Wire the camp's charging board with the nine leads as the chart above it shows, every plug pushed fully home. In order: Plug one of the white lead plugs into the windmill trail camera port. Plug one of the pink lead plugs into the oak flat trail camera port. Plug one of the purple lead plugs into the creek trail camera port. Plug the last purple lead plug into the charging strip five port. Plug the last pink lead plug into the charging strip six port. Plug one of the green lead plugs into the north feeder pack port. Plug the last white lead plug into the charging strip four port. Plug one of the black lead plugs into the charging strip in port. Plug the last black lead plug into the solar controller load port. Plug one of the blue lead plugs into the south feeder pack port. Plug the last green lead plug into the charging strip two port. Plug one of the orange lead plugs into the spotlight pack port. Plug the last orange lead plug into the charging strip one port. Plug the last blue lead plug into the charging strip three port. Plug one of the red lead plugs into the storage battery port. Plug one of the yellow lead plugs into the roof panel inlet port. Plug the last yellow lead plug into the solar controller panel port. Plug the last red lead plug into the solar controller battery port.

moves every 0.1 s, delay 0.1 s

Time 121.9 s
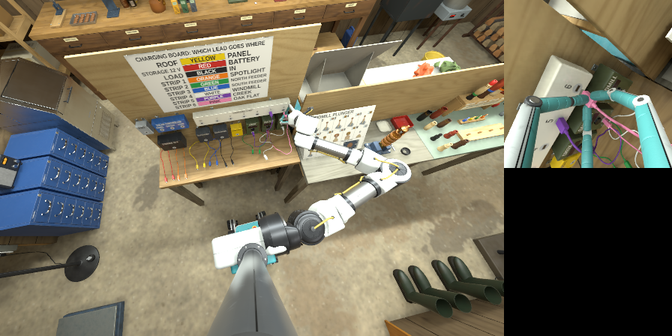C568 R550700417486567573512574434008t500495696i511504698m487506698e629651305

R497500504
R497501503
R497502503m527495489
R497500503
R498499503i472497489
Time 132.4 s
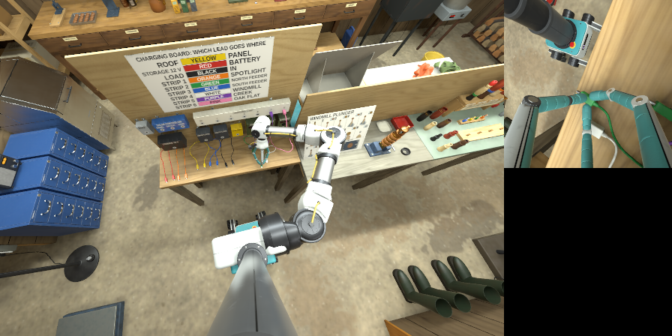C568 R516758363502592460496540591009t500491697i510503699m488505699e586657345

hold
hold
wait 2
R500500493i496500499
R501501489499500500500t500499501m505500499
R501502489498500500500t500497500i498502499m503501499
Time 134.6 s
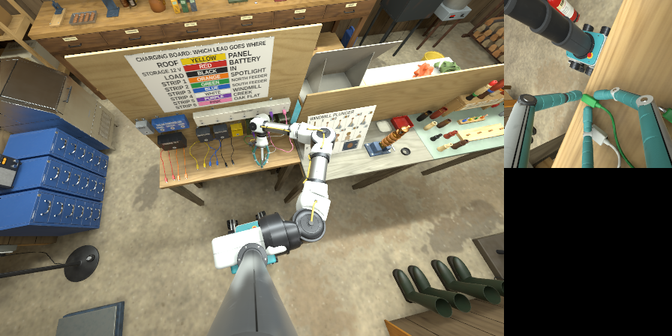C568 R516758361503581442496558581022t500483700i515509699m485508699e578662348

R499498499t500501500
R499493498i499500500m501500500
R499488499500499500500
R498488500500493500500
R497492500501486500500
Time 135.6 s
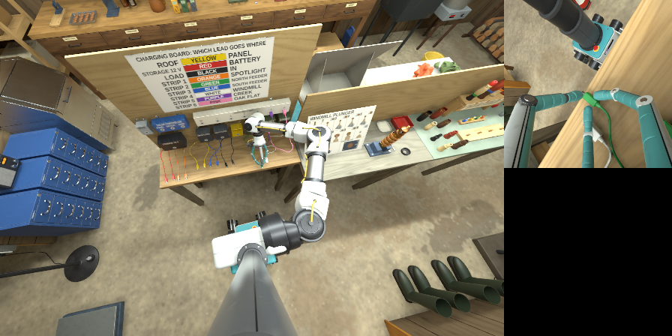C568 R516756362513581443482558579020t500484700i514509699m486508699e573662350

R499506499
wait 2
Ri501501501m500501501
hold
Rt500506498i494498498m506498498
Rt500513496i486493495m514493495
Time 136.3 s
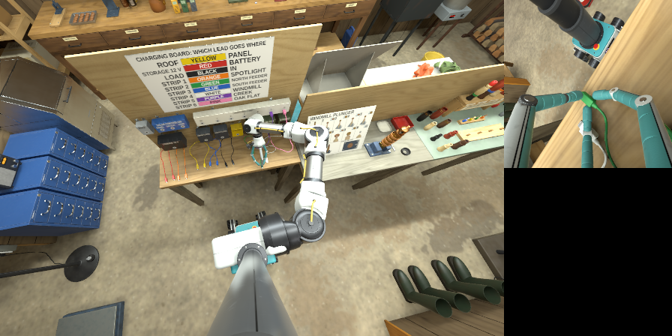C568 R516759362514581444481558579018t500484700i514507699m486507699e572662350

Rt500518493i478488490m522488490
Rt500516494i479488491m522488491
Ri479490491m521490491
R500499499t500512496m522491491
R500497499i478492491m522492491
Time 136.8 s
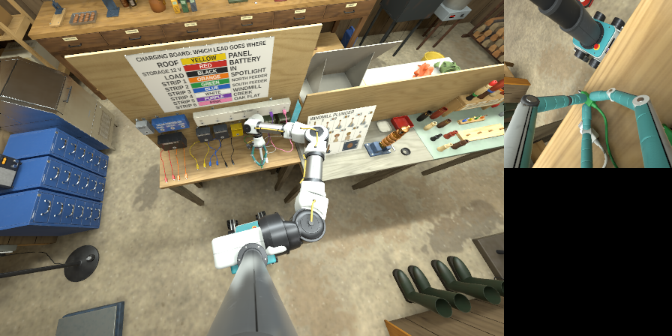C568 R516759362514581443481558579007t500492696i510503697m490503698e572662350

R499495499
R499492499
R499490499
R499489498t500507498i477492490m524492490
R499490498
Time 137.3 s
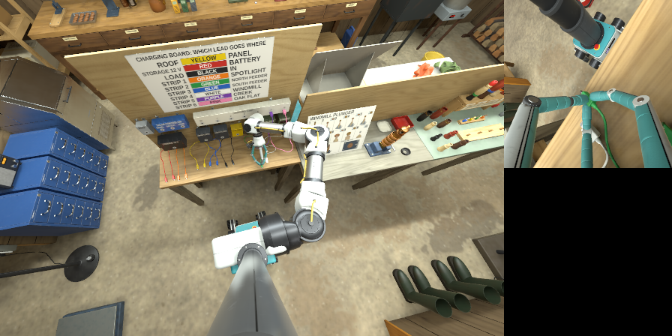C568 R516756362514581444481558579005t500495696i510504698m490504698e573661350

R499492498
R499494499
R500495499i476493490m525493489
hold
hold
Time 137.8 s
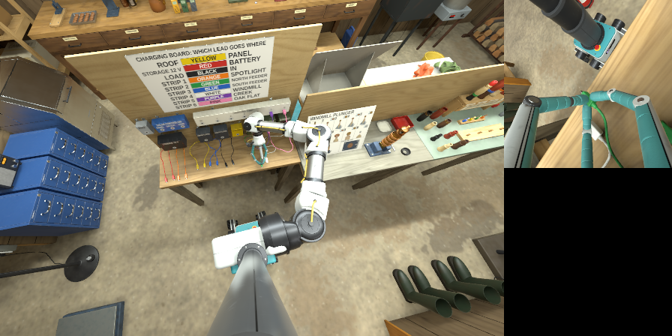C568 R516754362514581444481558579005t500495696i510504698m490504698e573660350

Rt500506498i475493489
Rm526493489
Rt500505499
Ri474494490m526494489
hold
R496497498501498502500
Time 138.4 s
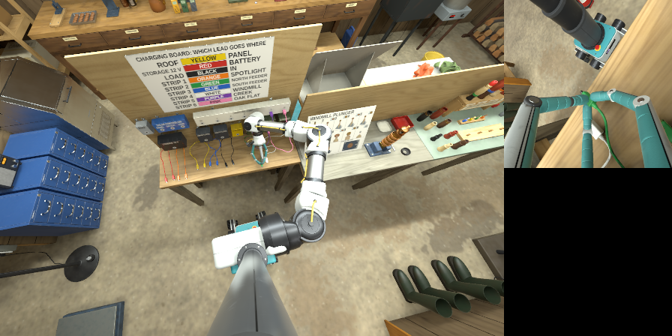C568 R516754362514581444481558579005t500495696i510505698m490505698e573660350

R490493496502494505500t500504499i474494489m525494489
R480487494504485510500
R469479493506476517500t500503499m526494489
R456473494509465523500i473493489e495487502
R446468497513455527500
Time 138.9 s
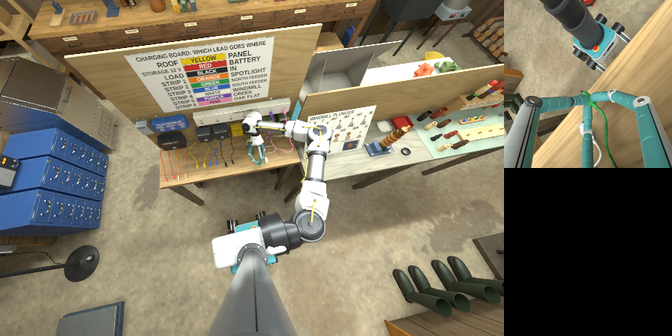C568 R511751361513585448465553577006t500495696i510506698m490505698e573659350

R440469500517447528500t500502500i474494489m526495489
R438472504521442526500
R437479508523440522500i473494489m527495489e480492505
R438486511525438518500t500502499e478493505
R438491513527438513500m527496489e471495506
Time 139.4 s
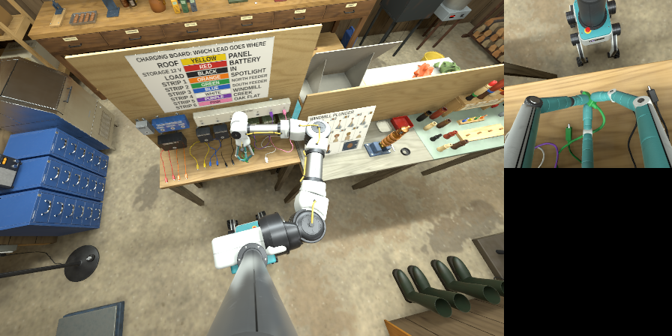C568 R488742364507597477409516538006t500495697i510506698m490505698e568654351

R438496514529437508500t500501500e471495505
R439499514531438503500i474495489
R439501514532438498500
R439502514533439492500t500501500i473495489
R439503514534441487500e448494501
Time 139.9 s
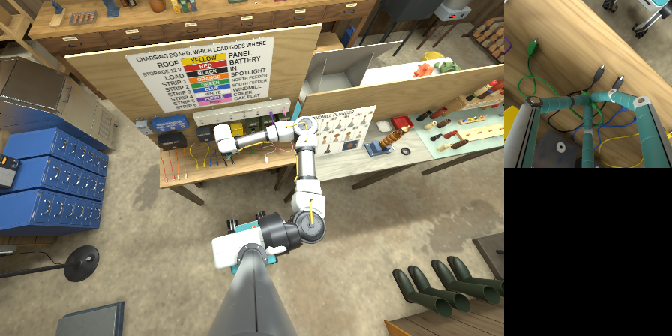C568 R464740374498598520410507457006t500495697i510506698m490505698e555652354

R439504514536443482500t500512495i478487490m522487490
R439505514536446477500
R443506513535451474500
R448506512533458474500
R458505509528467477500
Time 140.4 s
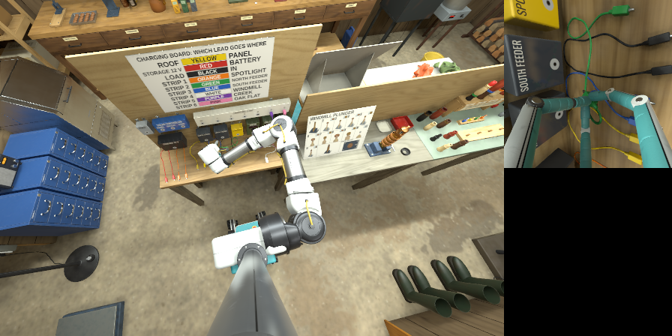C568 R439741382490581558471554421000t500501694i508501697m491499697e531649353

R469503506521476482500m521496492
R480501503514485488500e472496491
R490500502
hold
hold
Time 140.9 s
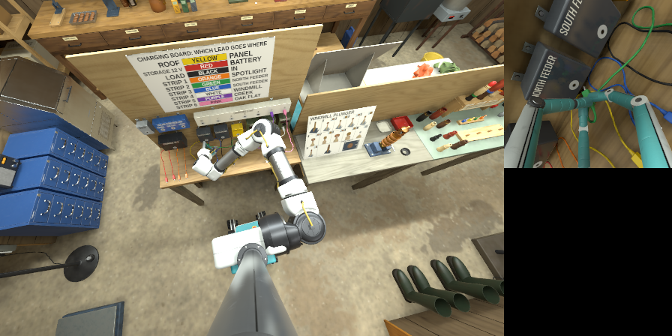C568 R428742387486565575511576436000t500502694i508502697m492496697e515648349

Rt500503499i481492492m520498492
Rt500495503i491498498m509504498
Rt500489504i499503501m502508501
Rt500489504
Rt500492503i497501500m505506500
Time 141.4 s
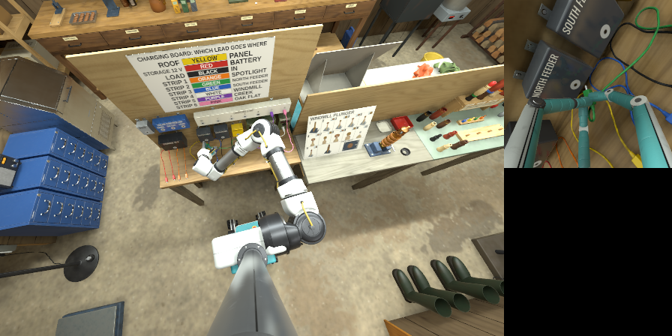C568 R427742387485564575512577437000t500500695i509502698m491497697e515648349

Rt500495504i499502502m503505502
Ri499499502m502500502
Rt500501501i498499501m502499501
R499499499500501501500t500495500i503502499m496503500
R499498499497504504500t500489500i509505500m490506500
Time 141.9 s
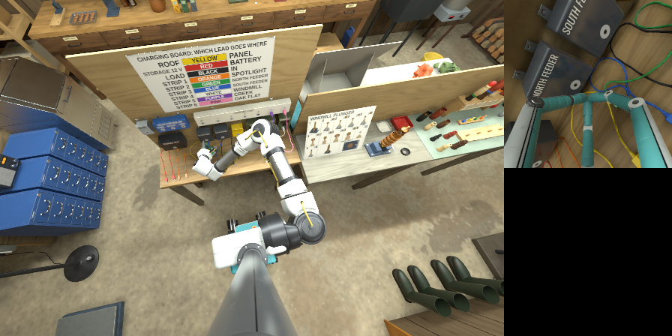C568 R427742387485564575512577437001t500493699i506504700m494503700e515648349

R499497500494508508500t500488500i511506500m488507500
R500495501489516515500t500492500
R500493502485524522500
R501492504480533528500
R500491504476539531500
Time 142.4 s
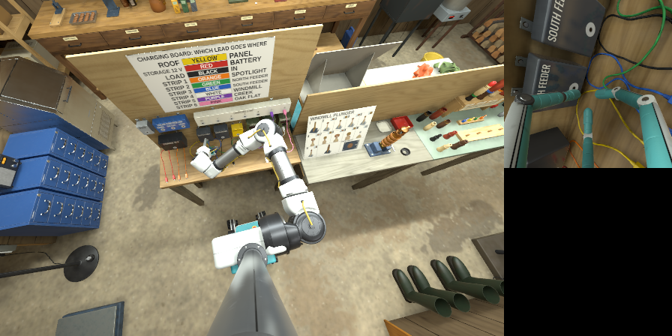C568 R428741387487572568479565427028t500480699i517510700m482510700e520652350

R501492505474545531500e517520504
R501496505474548530500e513522503
R500503503474550527500e506524500
R501511502474551524500
R501516502475548519500
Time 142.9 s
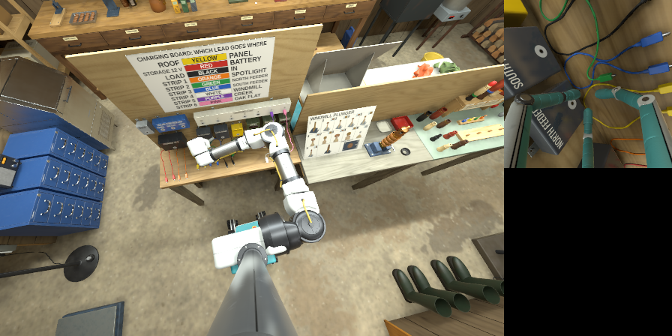C568 R428742388492589545417519448028t500479699i517510700m482510700e524661351

R501521501478542514500
R500520500483532509500
R500516499488523505500
R500510499493513503500
hold
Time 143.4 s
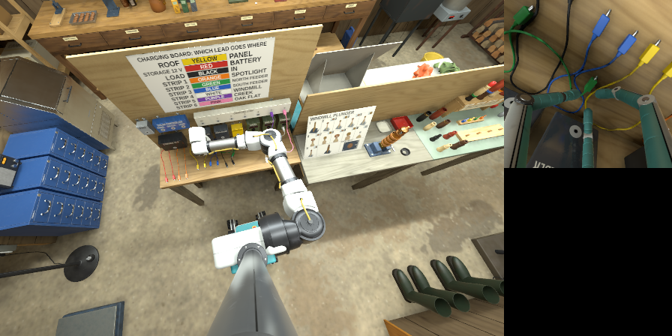C568 R429750387495596527401499486028t500479699i517510700m482510700e523669350

hold
R499500499500501500500
hold
R499499498
hold
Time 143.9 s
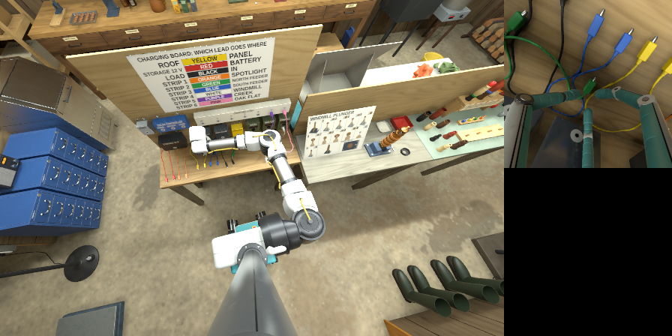C568 R429751387495597525401498489028t500479699i517510700m482510700e522670349

R499501499499500500500i498499500m501499500
R498510500495499499500t500505499i493496498m507496498
R497520500492499498500t500501500i499500500m501499500e486507495
R497523500493499498500i502501500e487509494
R498521500i504502501e491509495
R499514499e494507497
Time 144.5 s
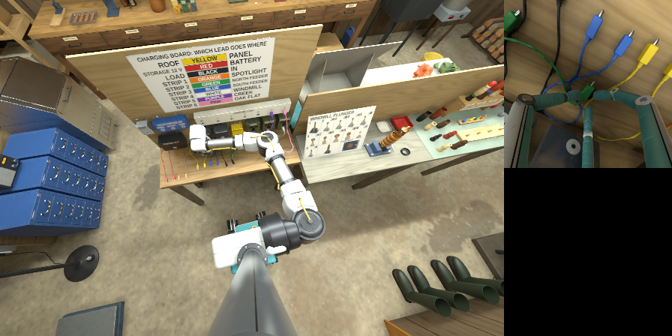C568 R429756387496598518401499488024t500481699i516509699m484509699e519672348

R500508499
hold
hold
Rt500503500i497499500m503498500
Rt500504500i496498500m504498500
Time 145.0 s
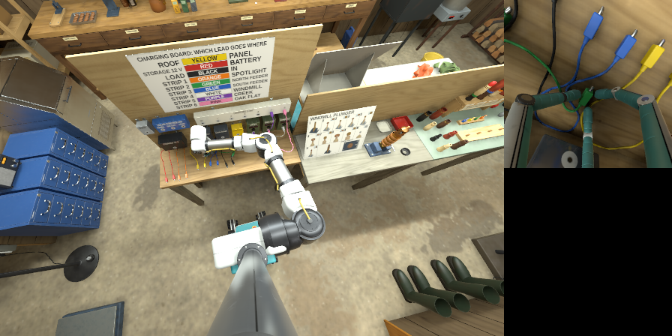C568 R428759387497598517401499488025t500481699i516509699m484509700e518673348

Rt500505500m505498500
Rt500505500i496498500m505498500
Rt500499500i496498500m505497500
Ri496497500m499499500
Ri496497500
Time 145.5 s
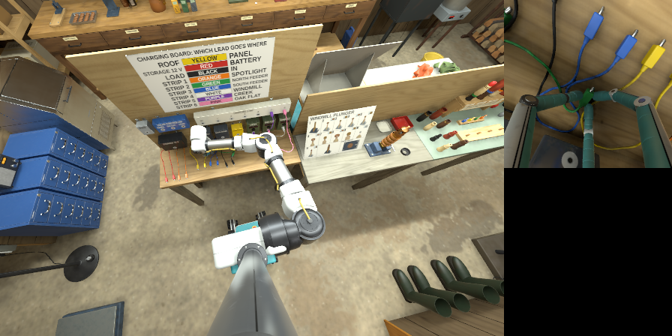C568 R429759387497598517401499488016t500483700i511508699m490507700e518673348

Ri497497500
Ri496497500
Ri496497500
Rt500503499i499498499m503499499
Rt500507498i495496497m508496497
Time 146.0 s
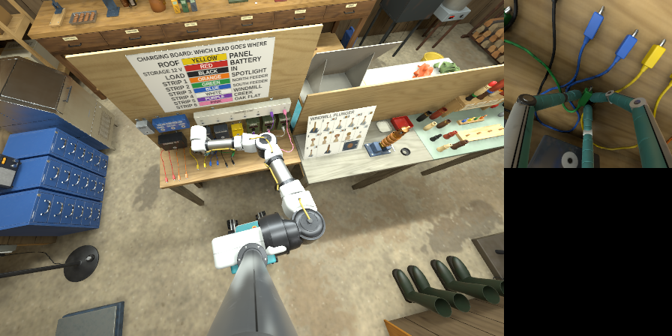C568 R429759387497598517401499488015t500482700i507505700m488507700e518673348

Rt500510497i491493496m512494496
R500495497i491493496m509494497
R502491493500501500500t500509497i493492497m504495498
R505485487500502500500i495492497m502495499
R510483481
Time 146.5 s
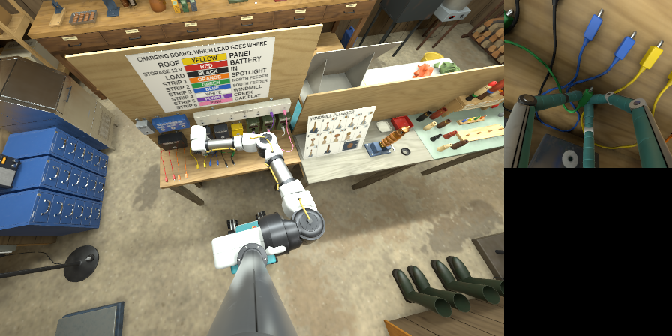C568 R429758386497598518401499489008t500483699i504505699m494505698e519672348

R514482473500503500500
R518484466500504500500
R520487460499505500500i497491497m502494498
R522491457499506500500e524499505
R523496456499506499500e523499504
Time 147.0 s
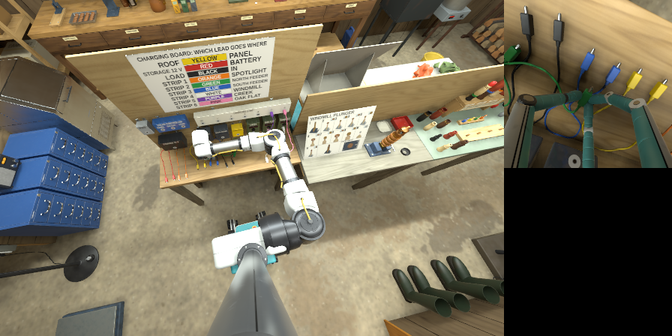C568 R435752375497598518400498494008t500483699i504504698m494505698e527671351

R523499456500506499500
R523503456500505499500
R522506457500505500500
R520510460499505500500i498491498m501495499
R518513465499505500500
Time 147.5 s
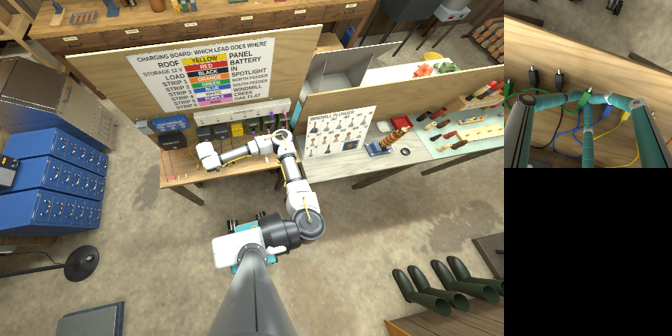C568 R445753358498598518400498501008t500483699i504504698m494504698e536672352

R514515472
R510514479500503499500
R506511486m500494499
R503508492t500507498i498494498m500496499
Rt500502500i499498500m500499500
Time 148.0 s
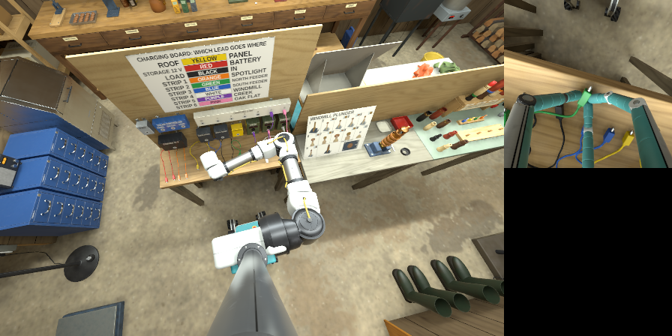C568 R449759349500598518400499506008t500483699i505504698m493504698e539677351

Rt500499500i501500500m500501500
Rt500499500i502501500m499501500
Rt500498500i502501500m498501500
Rt500498500i502501500m497501500
Rt500497500i503501500m496501500
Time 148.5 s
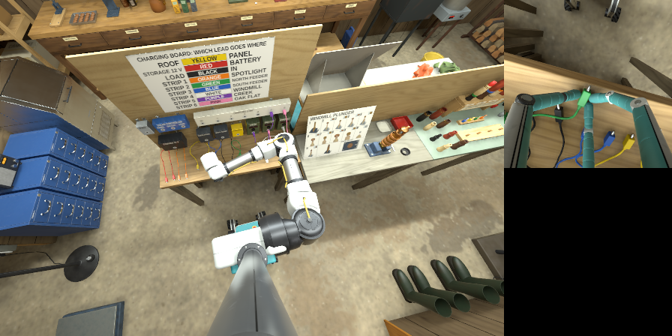C568 R450759348500598518400499506014t500479700i507505699m492506698e539678351

hold
hold
hold
R499498499
R499492499
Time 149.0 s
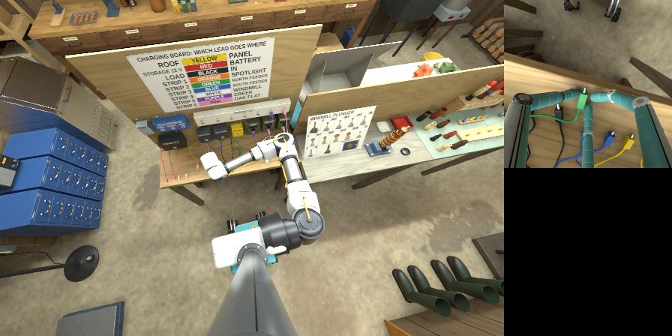C568 R450759348500598518400499506018t500477700i509506699m489507698e539678351

R499487499
R499487498
Ri502501500m498501500
Rt500502500i506504501m496502501
Rt500503500i507503501m496502501
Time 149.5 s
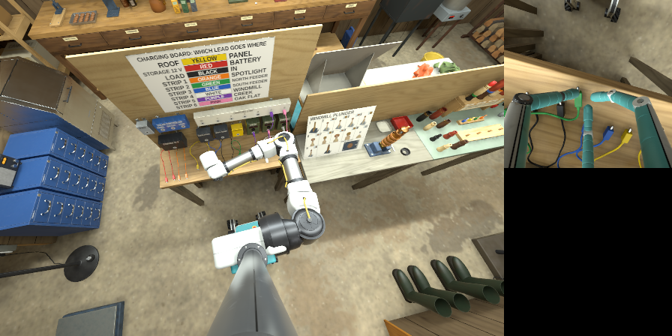C568 R450756348500598518400499506021t500478700i511507699m487508698e539676351

R500499499t500503500m497502501
Ri503501500m498501501
hold
Rt500501500i499500500
R500496501t500502499i497499499m503498499
R501490503499502500500t500506498i492495497m508495497
R504480508498504499500t500502500i499499500m502499500e506485504
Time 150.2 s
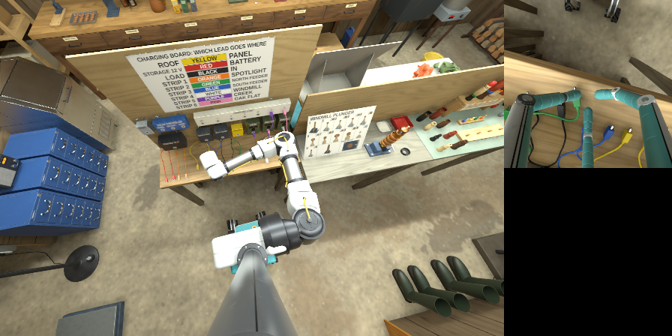C568 R450756348500598518400499506024t500481699i516509699m484509699e540676351

R508469513496507498500t500504499i496497499m505497499
R512460522495511497500t500498501i503502502m496502502
R517454530492515496500t500499501
R522454538490519494500
R526457545489523493500m499501500
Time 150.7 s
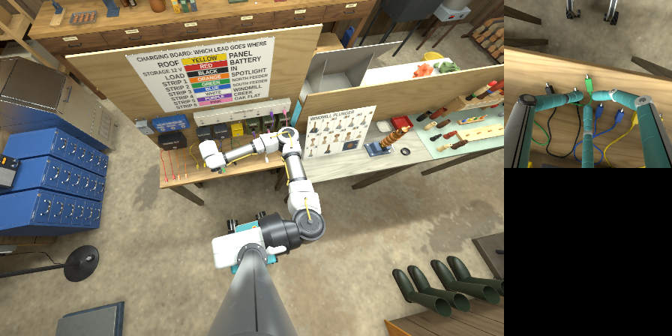C568 R454744354504599512401502517018t500484699i513508699m487507699e542668353

R526464546489524492500
R525471544489523491500
R521478536491519492500e494483501
R516484526493514494500e494483501
R510489516e496486501
